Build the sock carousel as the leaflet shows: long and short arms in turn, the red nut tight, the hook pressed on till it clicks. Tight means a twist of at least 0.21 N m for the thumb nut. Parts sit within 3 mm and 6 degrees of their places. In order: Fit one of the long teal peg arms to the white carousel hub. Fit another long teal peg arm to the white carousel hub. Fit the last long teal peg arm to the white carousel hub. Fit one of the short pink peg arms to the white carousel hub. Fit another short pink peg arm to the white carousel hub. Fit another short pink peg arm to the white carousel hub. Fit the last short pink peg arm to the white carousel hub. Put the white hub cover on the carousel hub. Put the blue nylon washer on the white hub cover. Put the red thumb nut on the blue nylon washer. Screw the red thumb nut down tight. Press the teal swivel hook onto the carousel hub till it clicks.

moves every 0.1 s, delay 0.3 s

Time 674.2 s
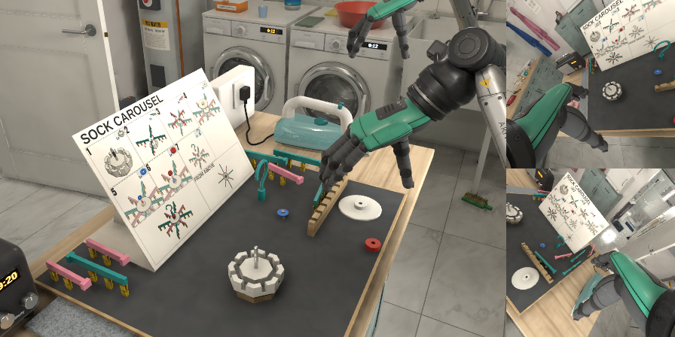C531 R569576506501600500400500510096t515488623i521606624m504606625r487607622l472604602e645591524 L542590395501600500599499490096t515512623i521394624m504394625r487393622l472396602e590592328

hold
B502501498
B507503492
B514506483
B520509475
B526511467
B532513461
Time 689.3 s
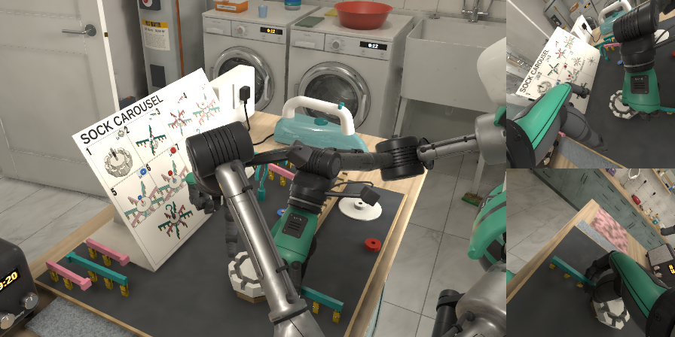C531 R518647398500600499453500412003t516537623i524556625m506555625r490542556l478541551e581628477 L489611395501600500518500402096t515511623i524396625m506395626r490460568l479461562e528611314

R500499500t500499500i500503500m500502500 Lt500489500i500511500m500512500
R500495500t500498500i500503500m500503500 Lt500488500i500510500m500512500
R500491500t500492500i500508500m500509500r500500503l500500502 Lt500488500i500510500m500512500
R500487500t500493500m500509500r500499504l500499503 Lt500489500i500511500m500512500
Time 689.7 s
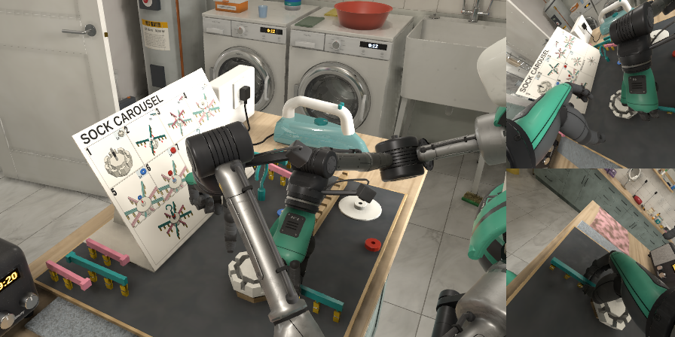C531 R518647398503600498453499412008t515535624i524558625m506557625r490542556l478541551e581628477 L489611395501600500518500402069t515495624i524413626m506411625r490460567l479461559e528611314

R502486502i500506500r501497504l501498506 Lt500490500i500512500m500512500
R505487506r500499505 Lt500491500i500513500m500512500
R512489517r500500504l500500503 Lt500490500i500507500m500511500
R521489531r500501503l500500502e516501528 Lt500491500i500506500m500506500
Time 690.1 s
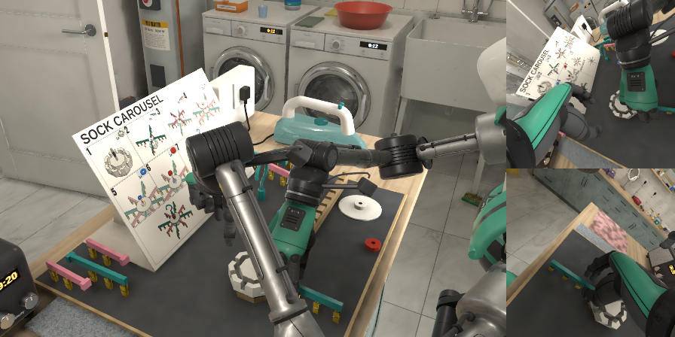C531 R518643398503600498453499412023t515528624i524566625m506566625r490541560l478540554e580626477 L489611395501600500518500402040t515481625i524427626m506426625r490460567l479461559e528611314

R529490542r500500502l500500502e525503536 Lt500497499i500505499m500503499r500500499
R533491548r500500502e531504539 Lt501486496i499510497m500508497r500500497l500500498
R535493550 Lt500499500i500502500m500501500r499500500l501500500
R536493551 Lt501492498i500503499m500503499r500500499l501500499
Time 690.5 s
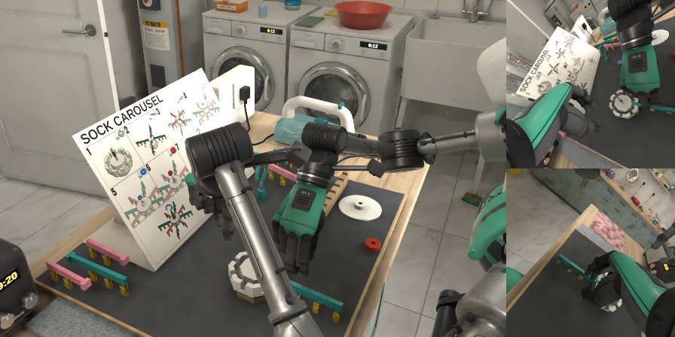C531 R526638409502600498453499412025t515527624i524567625m506567625r490541564l478539558e586626487 L489611395501600500518500402020t515471624i524436626m506436625r490460566l479461559e528611314

R536493551500500499500 L497497500500501501500t499505501i501496501m500496501r500500501l500500501
R536493551 L492494502500503503500t499503501l500500501
R536494552501500500500 L480499504500507506500r500500501
R536494552 L465510507500512511500
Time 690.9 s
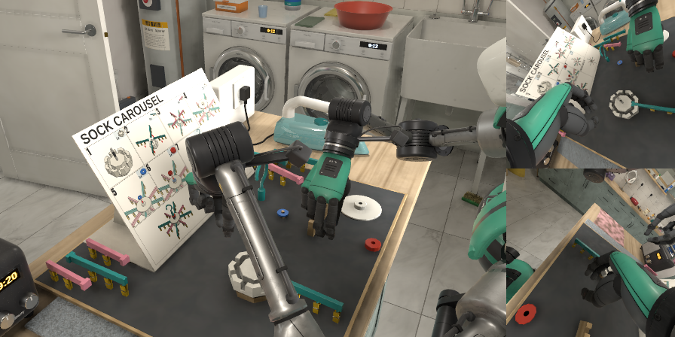C531 R539635428502600498453499412025t515527624i524567625m506567625r490541566l478540559e598628499 L489611395501600500517500402009t516465623i523441624m506440624r490460565l479461558e528611314

R535494552 L453520509501516514500
R535493552 L448525509502517516500
R536493552501500500500 L448528509503518516500
R537493551 L448530508504518517500
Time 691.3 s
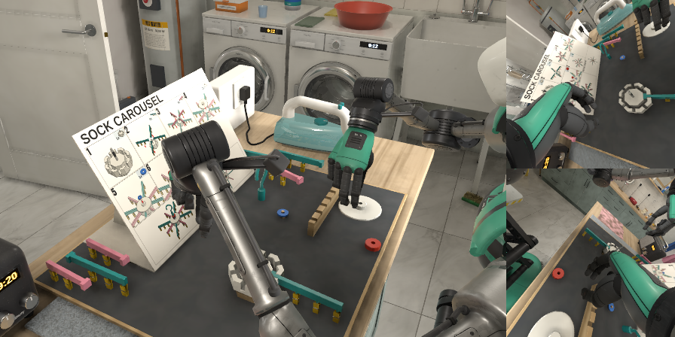C531 R553633449501600498453499412025t515527624i524567625m506567625r490541566l478540559e618627511 L478613397490599501504502400017t515469624i524438625m506437625r490460566l479461560e526611319

R535494550 L451529508506517516500
R532495546500500500500 L454526507506516514500
R529495542 L458524506506514512500
R525495535501500500500e537475494 L465522505505511510500
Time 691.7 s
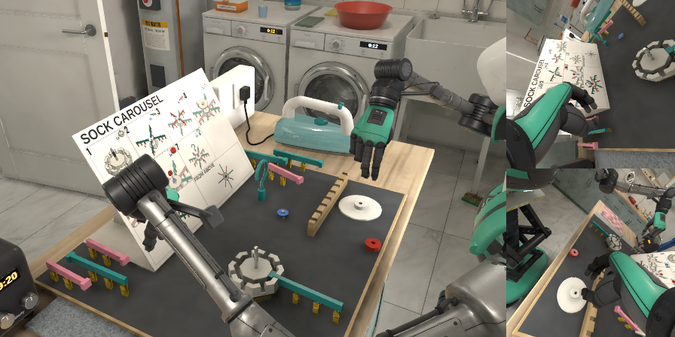C531 R569630473500600499453499412025t515527624i524567625m506567625r490541566l478540559e649616519 L453626401468594514475506403017t515469624i524438625m506437625r490460566l479461560e522615331

R521496529e520503492 L471520503504509509500
R517498523e508516493 L479516502503507507500
R513499518 L487514502502504504500
R508498511 L494508501
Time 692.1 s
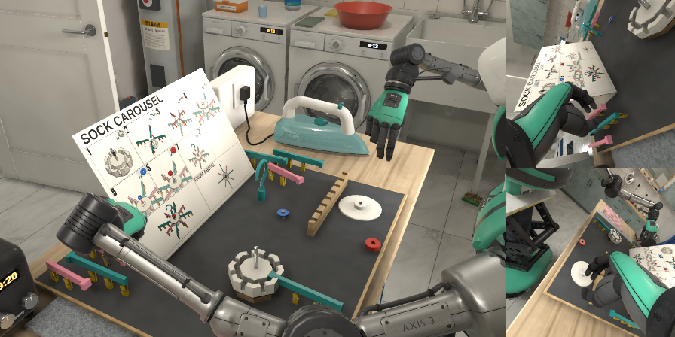C531 R579628488499600499453499412025t515527624i524567625m506567625r490541566l478540559e666608517 L437635404459587527457508410017t515469624i524438625m506437625r490460566l479461560e519612342

R504499505
hold
hold
L500504502501500501500
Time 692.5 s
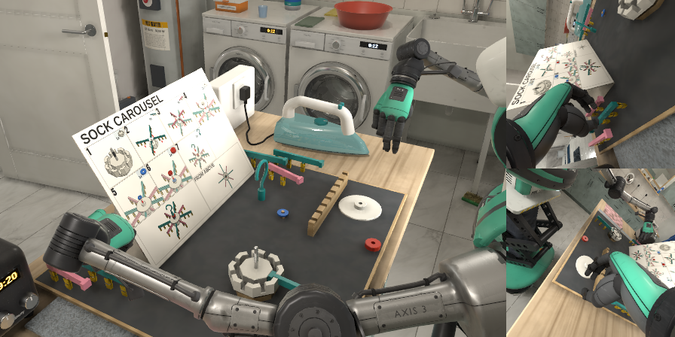C531 R583627493500600499453499412025t515527624i524567625m506567625r490541566l478540559e667613515 L434639405457585531454509412017t515469624i524438625m506437625r490460566l479461560e518611346

L500509503
L501514503
L500516502
L500515501
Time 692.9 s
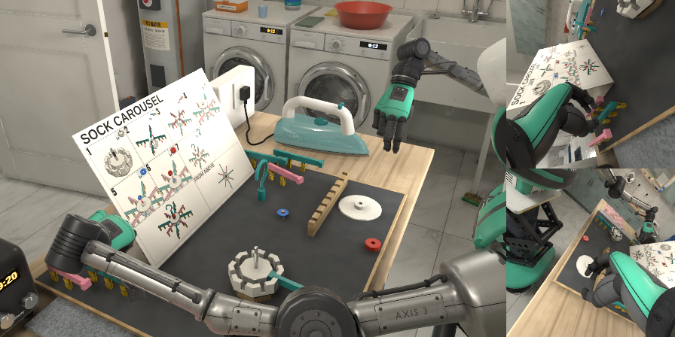C531 R583627493500600499453500412025t515527624i524567625m506567625r490541566l478540559e667613515 L434641405457585531454509412017t515469624i524438625m506437625r490460566l479461560e518613346

L500512500t500498500i500502500m500502500
L500507500t500495500i500504500m500504500
L500504500i500505500
Lt500496500i500505500m500504500
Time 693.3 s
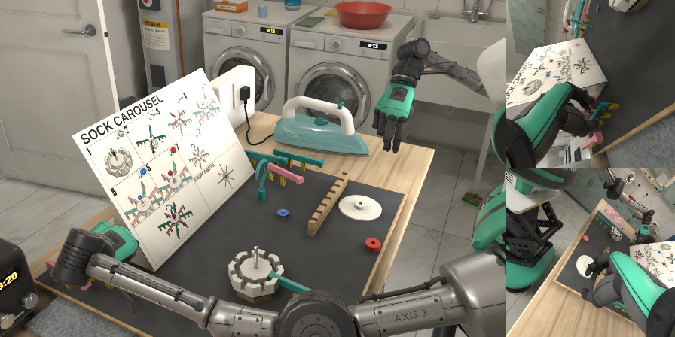C531 R583627493500600500453500412025t515527624i524567625m506567625r490541566l478540559e667613515 L434646406457584531454509412017t515469624i524438625m506437625r490460566l479461560e519615347

Lt500496500i500505500m500504500
Lt500496500i500505500m500504500
Lt500501500i499500500m500502500
L500497499t501490497i498504498m500503498r500500499l500500499
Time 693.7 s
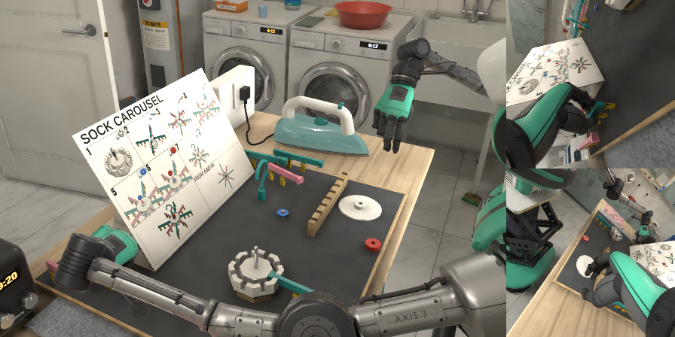C531 R583627493500600500453500412025t515527624i524567625m506567625r490541566l478540559e667613515 L434648406457584531454509412006t515464624i524443626m506442625r490460566l479461560e519615347

L500494499t502480492i498509496m500507496r500500497l500500497
L500488500t503474489i498512495m499510495l501500497
L501484500m499510495r500500497
L501479500i497513495m499511495r500500497l501499498
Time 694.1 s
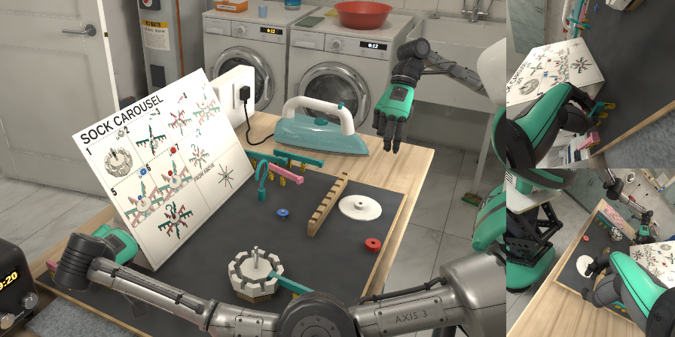C531 R583627493500600500453500412025t515527624i524567625m506567625r490541566l478540559e667613515 L434647406457584531454509412004t515463624i524445625m506443625r490460565l478461558e519615346

L500477500l501499498
L500480500501499500500r500500497l500500498
L500486500l500500498
L500493500500500500500r500499497l500500498
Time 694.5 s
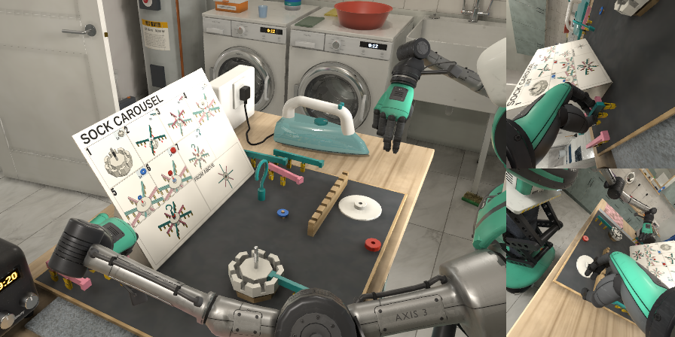C531 R583627493500600500453500412025t515527624i524567625m506567625r490541566l478540559e667613515 L434639406456584531454509412003t515462624i524445625m506444625r490460561l479460555e518612346

hold
Lr500499498l500499498
hold
Lr499499499
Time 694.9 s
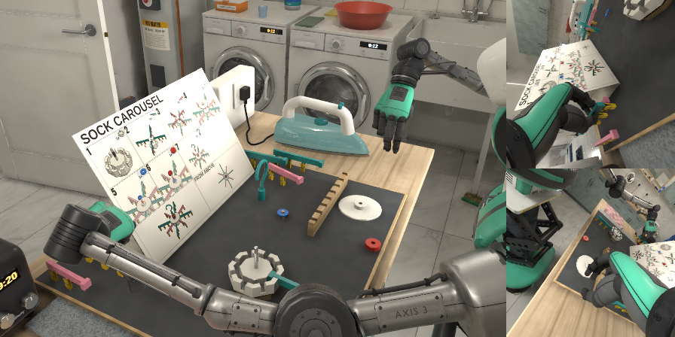C531 R583627493500600500453500412025t515527624i524567625m506567625r490541566l478540559e667613515 L434636406456584531454509412003t514462624i524445625m506444625r490459558l479460553e518611346

hold
L502495500500499500500
L505488501500498500500r500499499l500499499
L512485504500494500500e505509481
L523488509500488500500e510519469
L532491513501483500500e514522465
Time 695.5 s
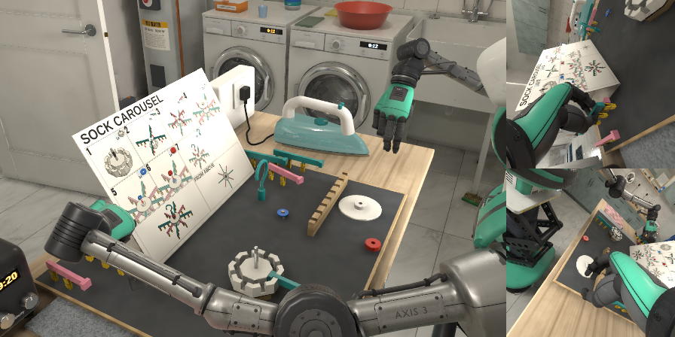C531 R583627493500600499453500412025t515527624i524567625m506567625r490541566l478540559e667613515 L434634406456584531455509411003t514462624i524445625m506444625r490458557l478459551e518611346

L539493516501480500500
L548494521501475500500
L556498525501472500500
L559498526501471500500
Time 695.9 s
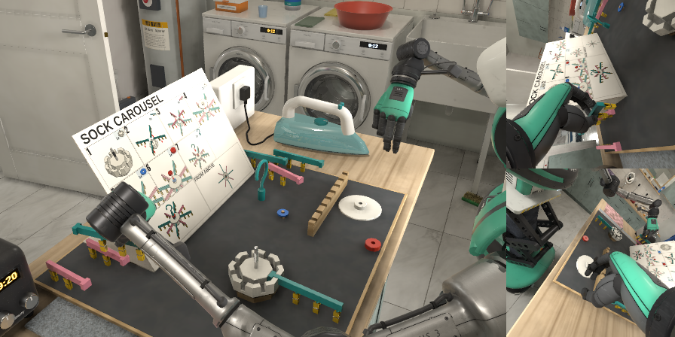C531 R583627493500600500453500412025t515527624i524567625m506567625r490541566l478540559e667612515 L446629410450584520477509403003t514462624i524445625m506444625r490458556l478458551e523619332

L558498526502471500500
L557499526502470500500
L555499525501470499500
L555499525500470499500
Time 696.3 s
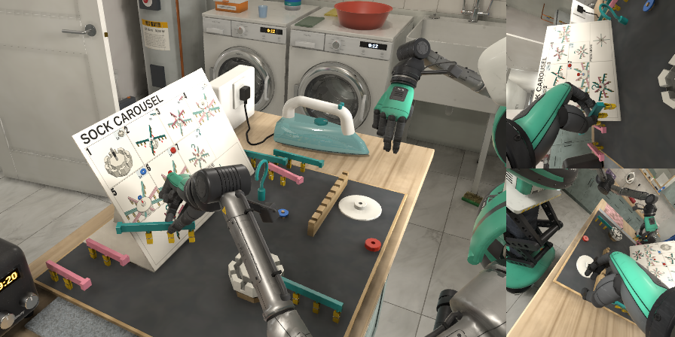C531 R583627493500600499453500412025t515527624i524567625m506567625r490541566l478540559e667613515 L469629420446584498518509402003t514462624i524445625m506444625r490458556l478458550e527624326

L555500525500469500500
L555502525500469500500
L550500526500476500500e492483557
L533502518500485500500e476443526
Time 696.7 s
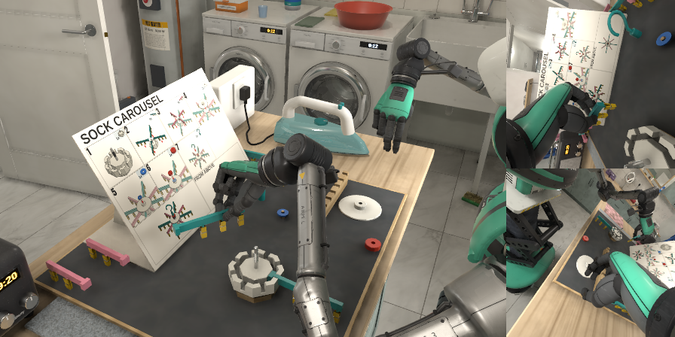C531 R583627493500600500453500412025t515527624i524567625m506567625r490541566l478540559e667612515 L489629428450584480552510415003t514462624i524445625m506444625r490458556l478458550e525628339

L516504505499489500500e475431507
L508506498499490499500e486448506
L511504503499491498500e494461513
L512504506500492499500e498463517
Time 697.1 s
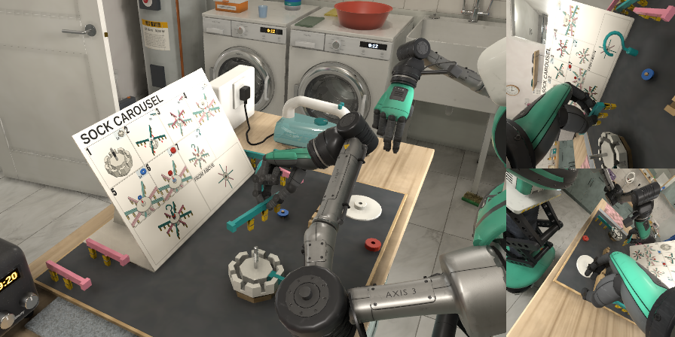C531 R583627493500600499453500412025t515527624i524567625m506567625r490541566l478540559e667613515 L507630436458584466576512436003t514462624i524445625m506444625r490458556l478458550e518612359

L513503506500493499500e500464516
L512507505500493499500e502470516
L512516504500493500500e504480518
L510524504500494500500e504489517
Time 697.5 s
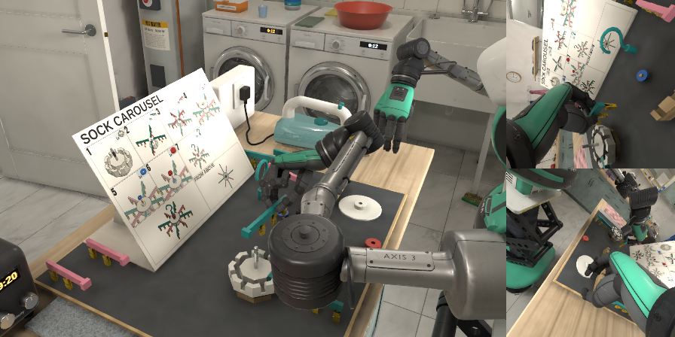C531 R583627493500600500453500412025t515527624i524567625m506567625r490541566l478540559e667613515 L512632437462584461582511444003t514462624i524445625m506444625r490458556l478458550e517600363

L506521503500496500500e503494512
L502513501e501496504
L500505500e501497502
hold
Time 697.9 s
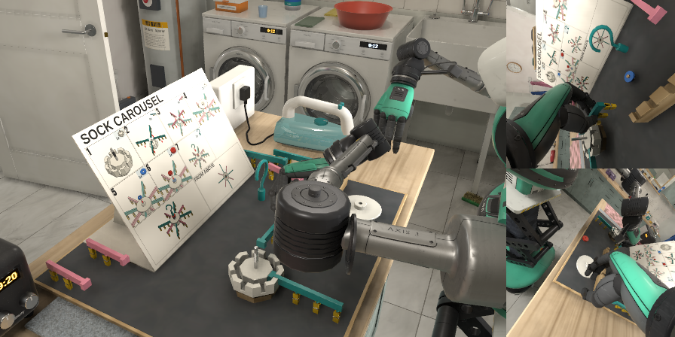C531 R583627493500600499453500412025t515527624i524567625m506567625r490541566l478540559e667613515 L516641439466584457587511453003t514462624i524445625m506444625r490458556l478458550e518591371

hold
hold
hold
hold
L502501498500501500500
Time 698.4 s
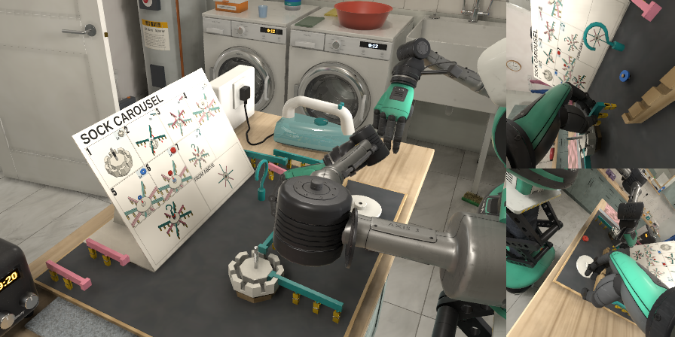C531 R583627493500600499453500412025t515527624i524567625m506567625r490541566l478540559e667613515 L516642439466584457588511453003t514462624i524445625m506444625r490458556l478458550e518590371

L503502496500501501500e500494499
L504502495499501502500t505477490i496513494m500512494r500499500e501490501
L504502496499501502500e501490501
L503503497e501492501
L501505499e501495502
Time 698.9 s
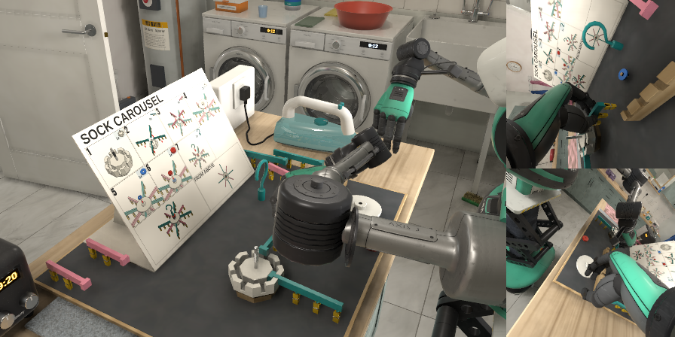C531 R583627493500600499453500412025t515527624i524567625m506567625r490541566l478540559e667613515 L517643438465583457587512452003t514462624i524445625m506444625r490457556l478458550e518588371

L500507500e501495502
L500508500e501495502
L500508500e501495502
L500507500e501495502
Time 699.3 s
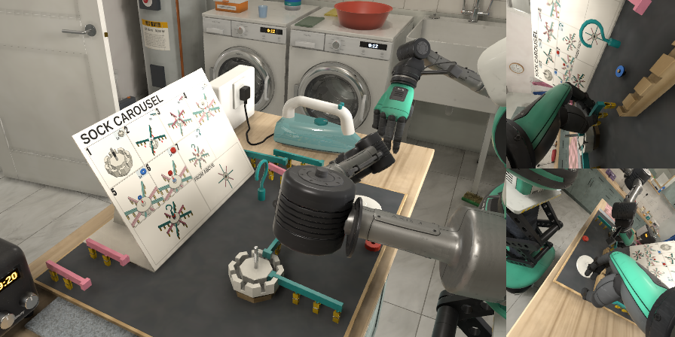C531 R583627493500600499453500412025t515527624i524567625m506567625r490541566l478540559e667613515 L518645437464583457586512451003t515462624i523445625m507444625r490457556l478458550e519586372

L500505500e501492501
L500504499e501494501
L500504499e500497500
hold
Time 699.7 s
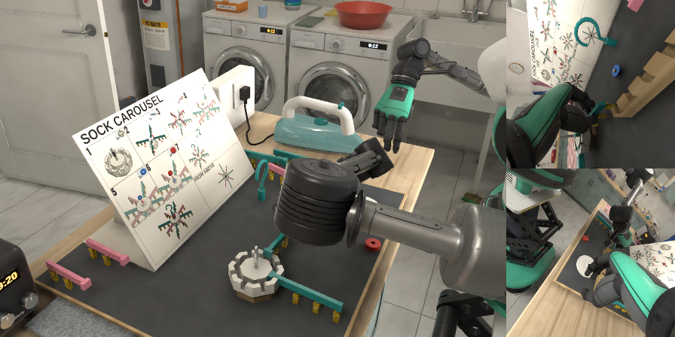C531 R583627493500600500453500412025t515527624i524567625m506567625r490541566l478540559e667613515 L518647437463582457586513451002t514462624i523445625m507445624r490457556l478458550e519583373

hold
hold
L500501499e500498499
L500498499e501492499
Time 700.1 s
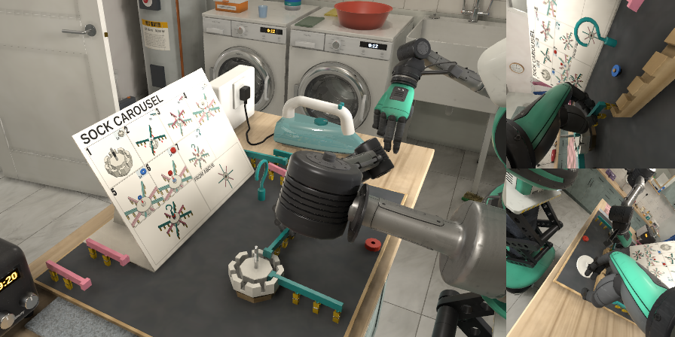C531 R583627493500600499453500412025t515527624i524567625m506567625r490541566l478540559e667613515 L518647437463582457586513451002t514462624i523445625m507445624r490457556l478458550e520582374

L500494499e502488499
L500490500e503487500
L500491500e503488500
L500494500e503488500
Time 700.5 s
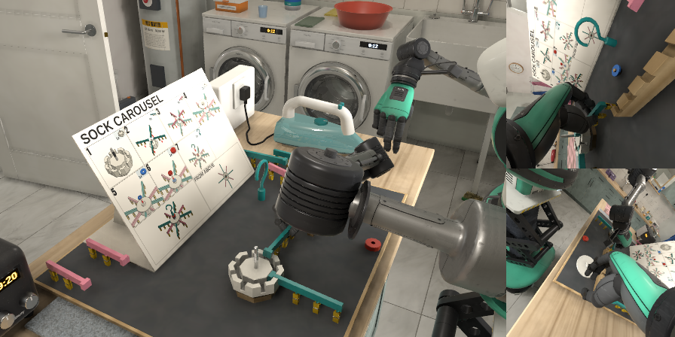C531 R583627493500600499453500412025t515527624i524567625m506567625r490541566l478540559e667613515 L518646437464582457586512451002t515462624i523445625m507445624r490457556l478458550e520579374

L500497500
hold
hold
Lt503476490i498513495m499510494
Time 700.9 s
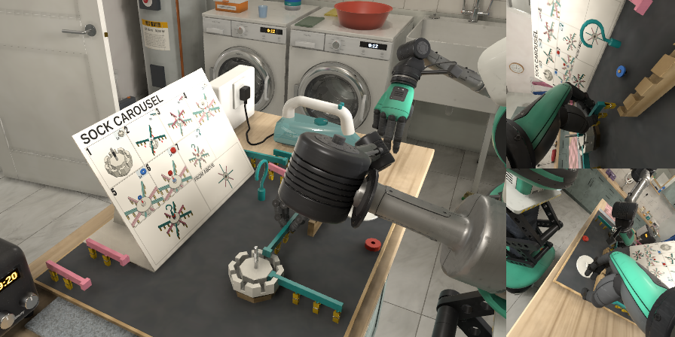C531 R583627493500600500453500412025t515527624i524567625m506567625r490541566l478540559e667613515 L518643437464583457586513451003t515462624i523445625m507444625r490457556l478458550e521574374

L500499500500501499500
L500498500501503494500
L499498500501505490500
L498501499501504492500
L499504499
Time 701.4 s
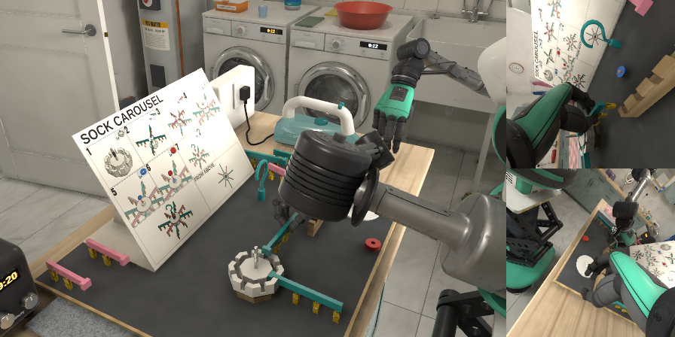C531 R583627493500600499453500412025t515527624i524567625m506567625r490541566l478540559e667613515 L518643437464583457586511450003t515462624i524445625m507444624r490457556l478458550e521574372

L500507500500500499500
L501508500
L500508500
L500507500
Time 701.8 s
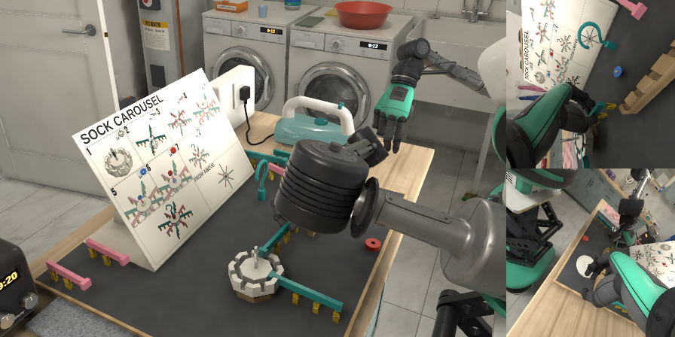C531 R583627493500600500453500412025t515527624i524567625m506567625r490541566l478540559e667613515 L518644437470587460584504447003t515462624i524445626m507444624r490457556l478458550e520576369

L500505500
L500504500
hold
hold
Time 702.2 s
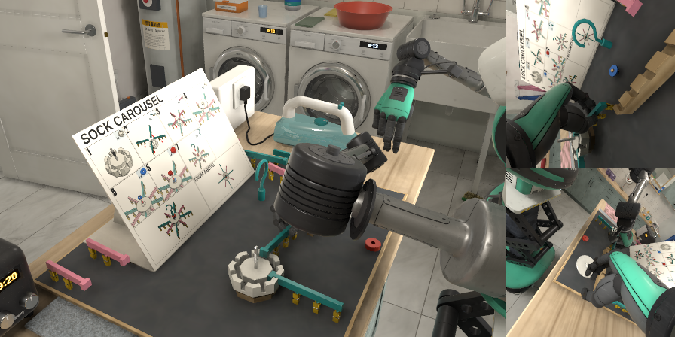C531 R583627493500600500453500412025t515527624i524567625m506567625r490541566l478540559e667613515 L518648437471586459585504447003t515462624i524445626m507444624r490457556l478458550e519577370

hold
Rt500501500i499499500m500499500 L500500500502500499500t502488496i499506498m499505498
Rt500505499i499497499m500497499r500500499l501500499 L500500500503500498500t501500500i500501500m500501500
Rt500501500i500499500m500499500r500500501l501500500 Lt500501500i500499500m500499500
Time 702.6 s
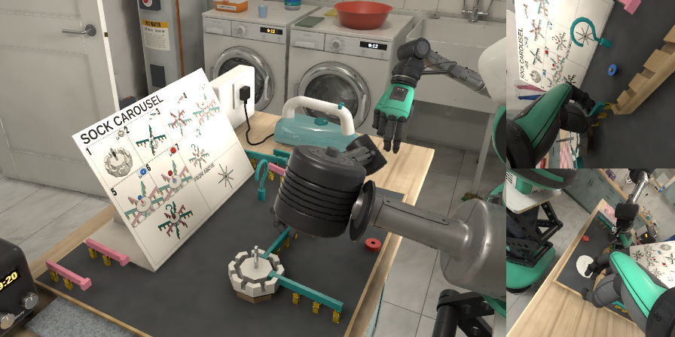C531 R583627493500600500453500412025t515527624i524567625m506567625r490541566l478540559e667613515 L518648437471587459585504447003t514462624i524445626m507444624r490457556l478458550e519577370

Rt500499500i500501500m500501500 Lt500501500i500498500m500498500
Rt500497501r500500501 L501498500t500501500i500498500m500497500
L500494500t500502500i500497500m500497500
L500489500t501508500i500491500m500492500r500502503l500501503
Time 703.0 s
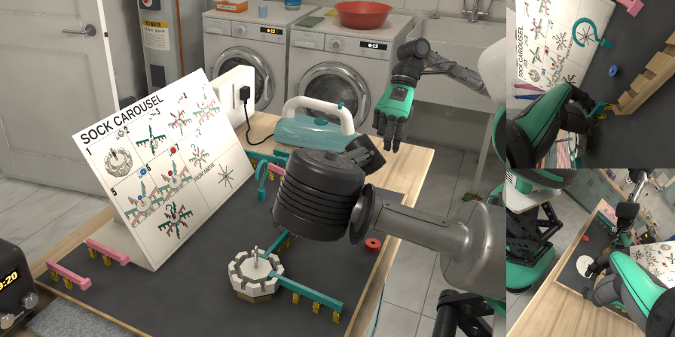C531 R583627493500600500453500412021t515530624i524565625m506565625r490540566l479540559e667613515 L518648437472588462585504447006t514464624i524444626m507443625r490457556l478458550e519578368

L500486499t501508500r500503504e501491496
L500485495501502499500r500502507l501502506e501490491
R499499500 L498484489502505498500m500498501l500501503
R493494501 L494481474505512495500r500500504
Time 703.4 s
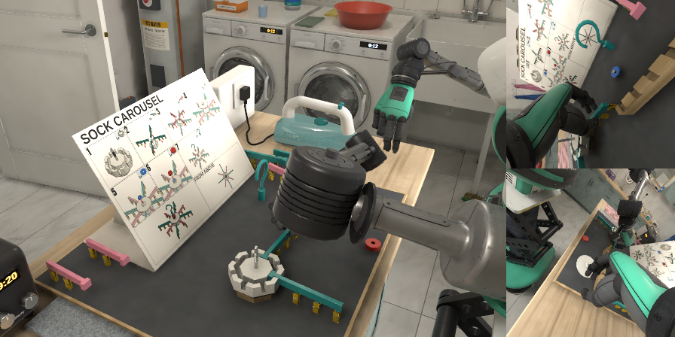C531 R583627493500600499453500412025t515527624i523567625m506566625r490540566l479540559e667613515 L518645437472588462585504447018t515469624i524437626m507437625r490458558l478459552e519577368

R487489503500499500500 L491477461508517493500l500500502
R483492504e495461509 L492480462507516494500r500500502e507496423
R483498506e488488506 L495487473504512495500r500500502e511498445
R482503508e478517505 L497491482502509495500l501500502e510501460
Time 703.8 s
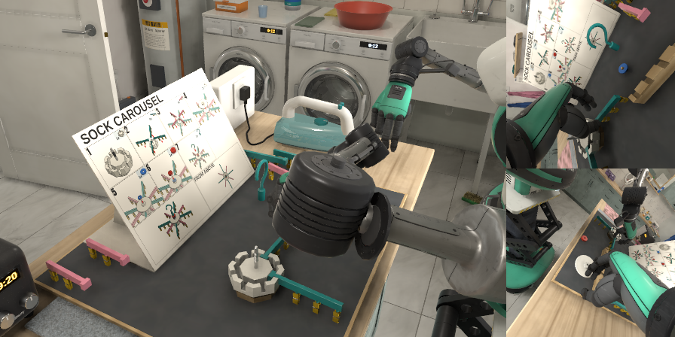C531 R581626494500600499453499412025t515527624i523567625m506566625r490540566l479540559e667610516 L516638430472591469578503438025t515473624i524434626m507433625r490460564l478460556e518573356

R481504508e472527504 L497491485502508496500
R481504507 L496492484503508496500
R481502505501500500500 L496492481503508496500l500501501
R469505509 L493487469504513493500
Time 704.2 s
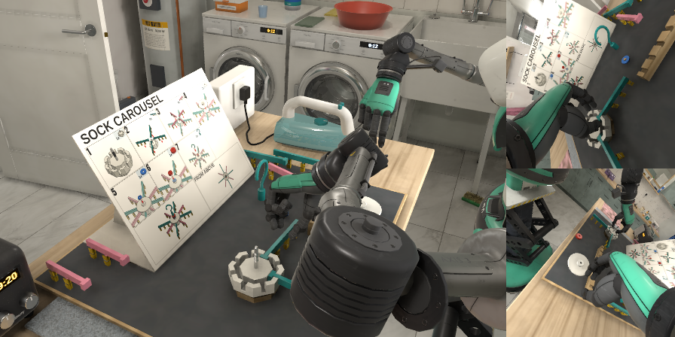C531 R574625496500600499453499411025t515527624i523567625m506567625r490540566l479540559e661604519 L515633420475595480566502425025t515473624i524434626m507433625r490460566l479460559e522573330

R453510515501499500500 L490481455505520489500
R442514518 L486479446505524486500
R440516519501499499500 L485482444505525485500
R447516518 L488492454504522487500
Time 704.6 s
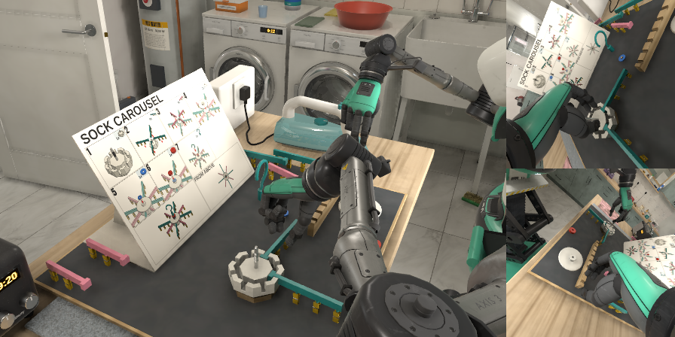C531 R560628501500600499454499411025t515527624i523567625m506567625r490540566l479540559e641616520 L512627407482598491549501413025t515473624i524434626m507433625r490460566l479461560e534582305

R456515516 L492506466502517491500
R470513512 L496514481500510494500
R483512507501500501500 L498515492
R493508503 L500510498
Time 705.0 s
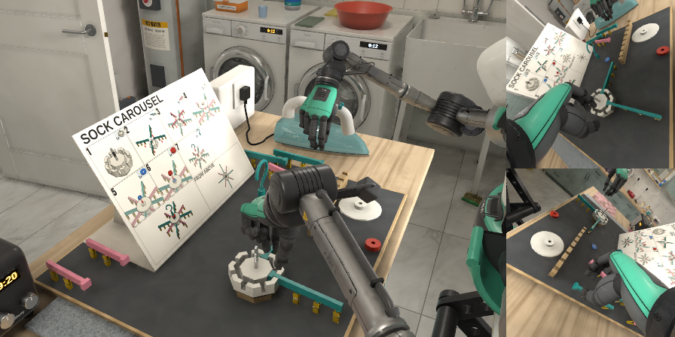C531 R537634508502600499455500411025t515527624i523567625m506567625r490540566l479540559e619618516 L508624388497600500521501402025t515473624i524434626m507433625r490460566l479461560e549592291

R498504501501500501500
hold
hold
hold
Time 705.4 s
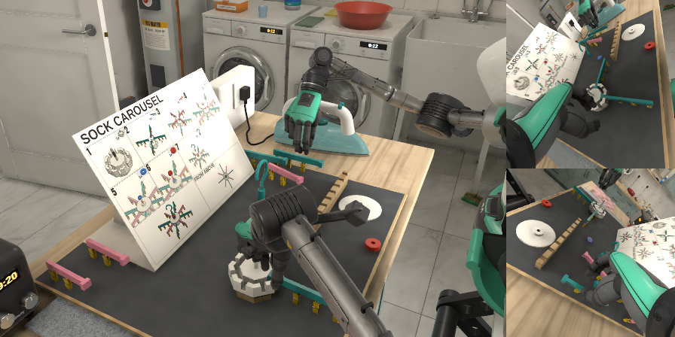C531 R533638510501600500455501411025t515527624i523567625m506567625r490540566l479540559e614618514 L508628386500600500517500402025t515473624i524434626m507433625r490460566l479461560e550593290

hold
hold
L500499501
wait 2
R500504502 L500500500
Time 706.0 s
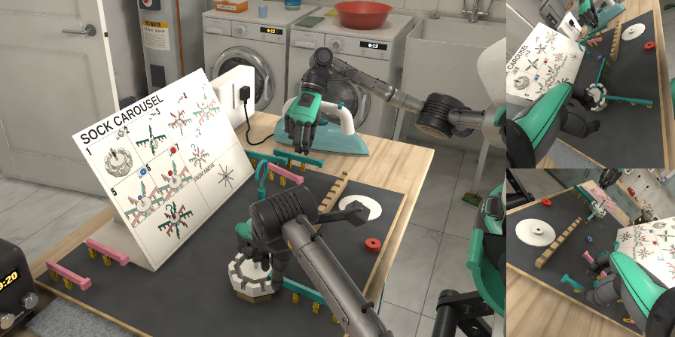C531 R533638510501600500455501411025t515527624i523567625m506567625r490540566l479540559e615618514 L508628386500600499517499402025t515473624i524434626m507433625r490460566l479461560e550593290

R500509503
R500514502500500501500
R501516502
R501515501
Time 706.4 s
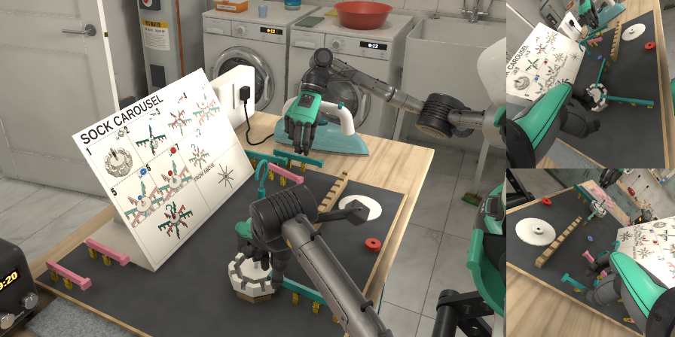C531 R533640510501600500455501411025t515527624i523567625m506567625r490540566l479540559e615619514 L508628386500600499517499402025t515473624i524434626m507433625r490460566l479461560e549593290

R501512500t500503500i500499500m500498500
R500507500t500505500i500497500m500496500
R500503500t500505500i500497500m500496500
R500501500t500504500i500496500m500495500
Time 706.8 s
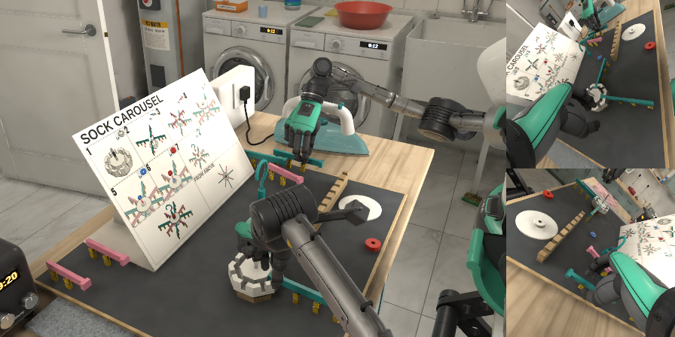C531 R533646511500600500455500411024t515528624i523566625m506566625r490540566l479540559e617621514 L508628386500600499517499402025t515473624i524434626m507433625r490460566l479461560e549593290

Rt500504500i500496500m500496500
Rt500504500i500496500m500495500
Rt500504500i500496500m500495500
R500497500t500504500i500496500m500495500
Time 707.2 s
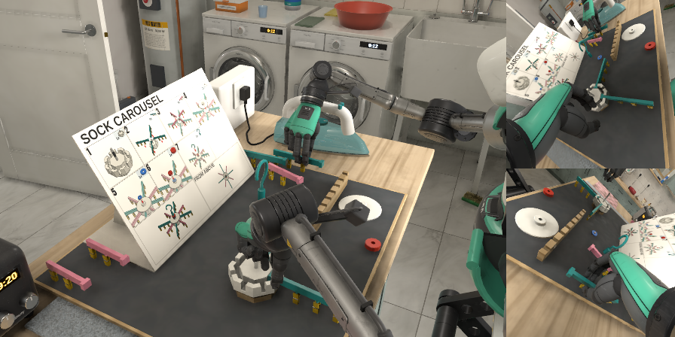C531 R533647511500600500455500411013t515533624i523562625m506560625r490540566l479540559e617622514 L508628386500600499517499402025t515473624i524434626m507433625r490460566l479461560e549593290

R500494500t500505500i500496500m500498500
R500489500t499500500i500496500m500501500
R500484500t500506498i500498499m500496498r500500499
R500479499t501516494i499495498m499491496r500500497l500500498
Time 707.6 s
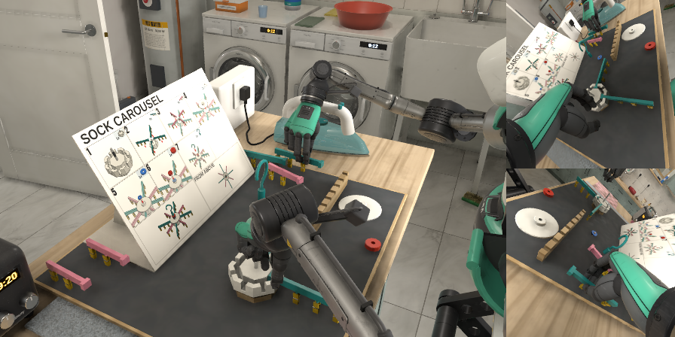C531 R533646511500600500455500411006t516536625i524558625m506556626r490540566l479540559e616621514 L508628386500600499517499402025t515473624i524434626m507433625r490460566l479461560e549593290

R500477499t503525489i498491496m499487493
R500480500t503525489i498489496m499487494r500500497l500500497
R500486500i498489495r500500497
R501492500r500500497l501501498
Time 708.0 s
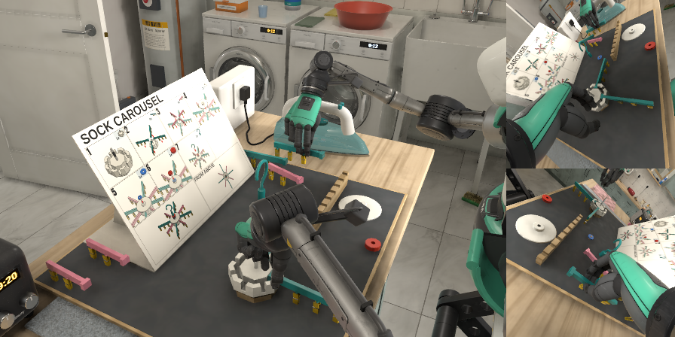C531 R533639511500600500455500411003t515538624i524557625m506556625r490540564l479540558e615619514 L508628386500600499517499402025t515473624i524434626m507433625r490460566l479461560e549593290

R500497500m499487493r500500497l501501498
Rr500500497l500501498
hold
R500498500r500501497l500500498
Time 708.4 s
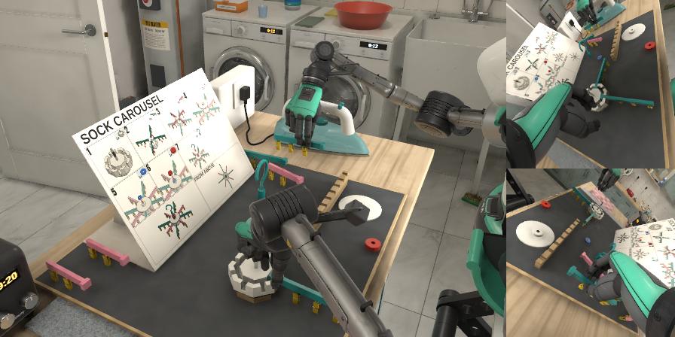C531 R533634511500600500455500411002t515539624i524556625m506555626r490540561l479540555e614617514 L508628386500600499517499402025t515473624i524434626m507433625r490460566l479461560e549593290

R501490500
R501478500l500501498e497489502
R500462499e492481502
R499449497499500500500r499501499e489472503
